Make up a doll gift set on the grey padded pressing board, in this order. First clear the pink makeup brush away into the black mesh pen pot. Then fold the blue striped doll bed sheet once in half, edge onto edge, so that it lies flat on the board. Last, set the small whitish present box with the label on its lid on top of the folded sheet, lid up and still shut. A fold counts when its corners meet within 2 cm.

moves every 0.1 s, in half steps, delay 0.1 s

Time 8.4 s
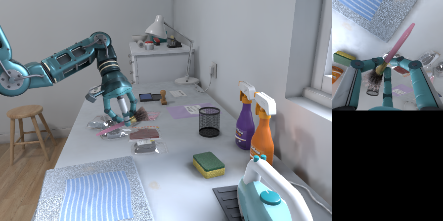C519 R472570454522597512466496594018t500480652i513508650m485508650e400529427

R584456553513490471500
R584456553515490470500
R584456553517490469500
R583458551515490470500
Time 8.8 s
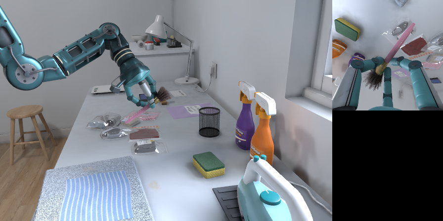C519 R490560465540588525458494590018t500480652i513508650m485508650e407526432

R583456551515488470500
R585456550514488469500
R585456550516490468500
R582458550515490470500
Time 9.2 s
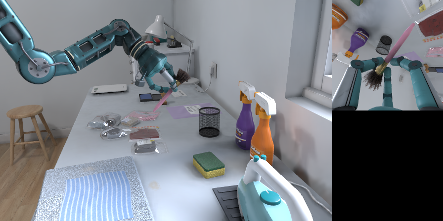C519 R509551477555575537449495586018t500480652i513508650m485508650e414523435

R579460549514490473500
R575462546514492476500
R571466542510494478500
R565468541510494481500
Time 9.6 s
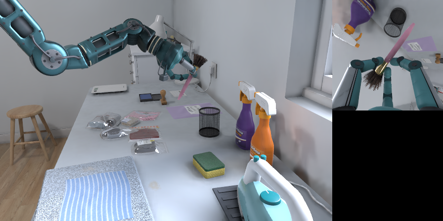C519 R525542487565560547443497582018t500480652i513508650m485508650e423518440

R560470537509494483500
R556472532508496486500
R550474531506496487500
R544478528506496490500
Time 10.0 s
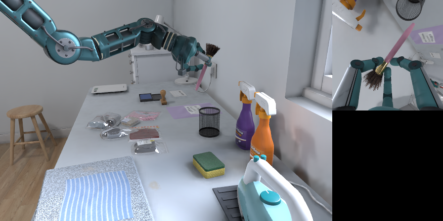C519 R538536494569550553440499580018t500480652i513508650m485508650e431511444

R540480525504498491500
R535480521501498495500
R530482520501498497500
R527486514
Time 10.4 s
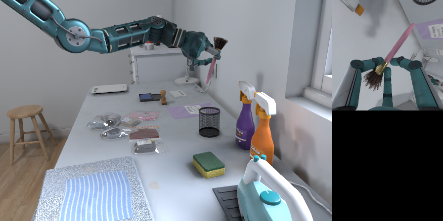C519 R546532499570546555438500578018t500480652i513508650m485508650e438504448

R515492510
hold
hold
hold
R500504500
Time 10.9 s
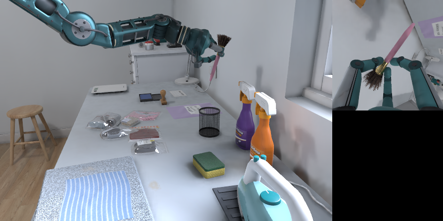C519 R548531501570546555438500579018t500480652i513508650m485508650e440502449

R500516500e500514500
R500530500e500532500
R500544500e500544500
R500552500e500544500
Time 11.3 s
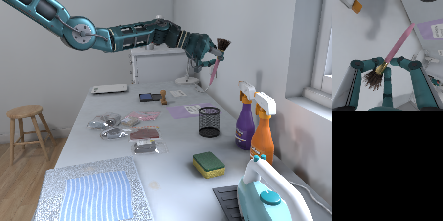C519 R548537501570546555438500579018t500480652i513508650m485508650e440507449

R500552500e500542500
R500546500e500542500
R500540500e500544500
R500542500e500544500
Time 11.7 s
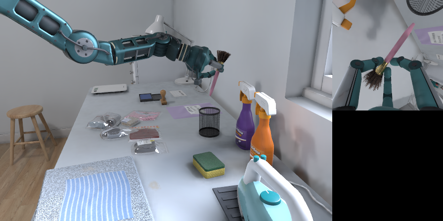C519 R548547501570546555438500579018t500480652i513508650m485508650e440516449

R500544500e500544500
R500542500e500544500
R500532500e500544500
R500520500e499534498
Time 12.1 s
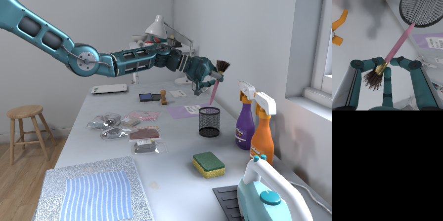C519 R548556501570546555438500579018t500480652i513508650m485508650e440526449

hold
hold
hold
hold
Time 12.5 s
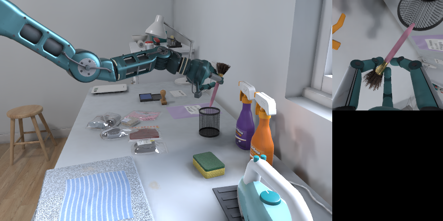C519 R548556501570546555438500579018t500480652i513508650m485508650e440527449

hold
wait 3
R496514498
R494530497
R493542495
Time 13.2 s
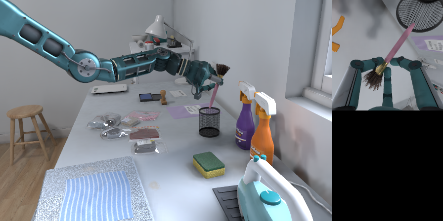C519 R547559500570546555438500579018t500480652i513508650m485508650e439528449

R490546494
R490546494
R490544494
R493538495
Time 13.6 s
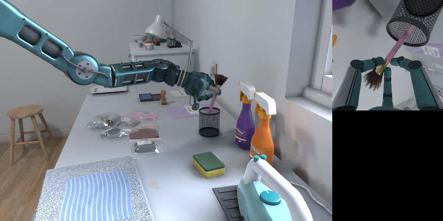C519 R545569499570546555438500579018t500480652i513508650m485508650e438529448

R493534495499502498500
R496526498
R495520499500500500500
R497510499
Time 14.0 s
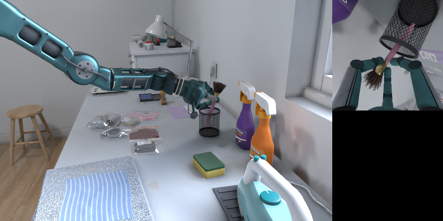C519 R544575499570545555439500579018t500480652i513508650m485508650e438529449

hold
hold
Rm505497498
R503498501t500502499i501500500m501500500
R503496501t500495500i508505501m493504501
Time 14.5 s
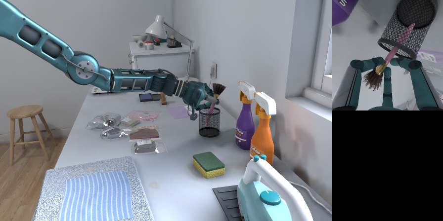C519 R544575498570545555438500579019t500480652i514508650m485509650e439529449

R502494499t500490501i513507502m488507502
R500490500t500490501i513507502m488507502
R500488500i508504501m493504501
R498488501
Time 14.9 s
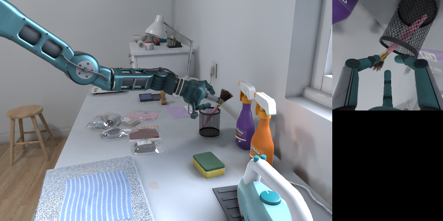C519 R544574498570545555438500579043t500470653i525515652m474515652e438529448

R497488499
hold
R500496500
hold
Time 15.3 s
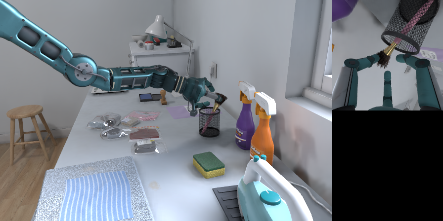C519 R544572498570545555439500579046t500468653i527516652m473516652e437530448

hold
R495488496
R490476490
R483466487
R479458484
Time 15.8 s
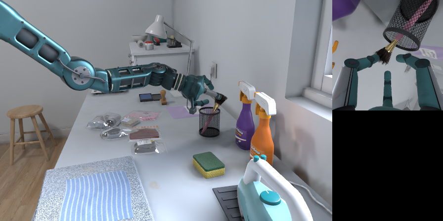C519 R542567497570545555439500579046t500468653i527516652m473516652e434534446

R478454483
R479458484
R487472489
hold
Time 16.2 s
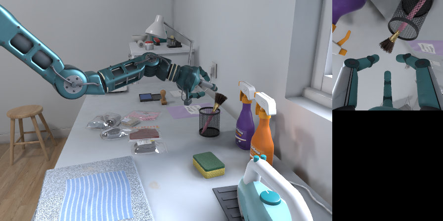C519 R538559494570545555438500579046t500468653i527516652m473516652e430538443

hold
hold
hold
R500498500
R500492500e500492500
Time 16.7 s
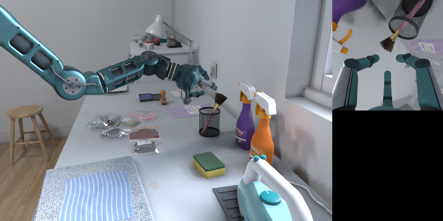C519 R538559494570545555438500579046t500468653i527516652m473516652e430538443

R500482500e500480500
R500468500e500466500
R500456500e500458500
R500446500e500456500
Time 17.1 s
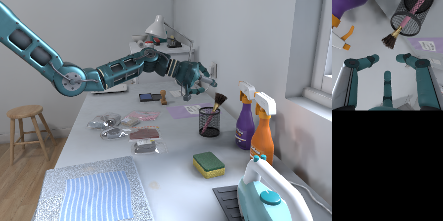C519 R538554494570545555438500579046t500468653i527516652m473516652e430532443

R498448501e500458500
R498456501e500460500
R500458500e500460500
R500460500e500460500
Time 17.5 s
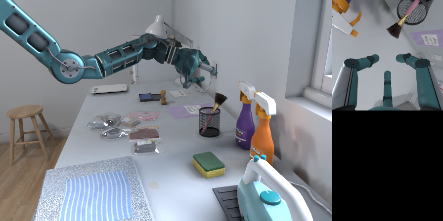C519 R538543494570545555438500579046t500468653i527516652m473516652e430524443

R500460500e500460500
R500464500e500460500
R500462500e500460500
R500458500e500460500
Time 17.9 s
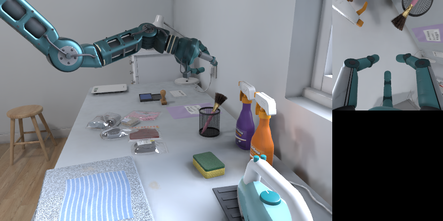C519 R538535494570545555439500579046t500468653i527516652m473516652e430515443

R500460500e500460500
R500460500e500460500
R500462500e500460500
R500464500e499460498
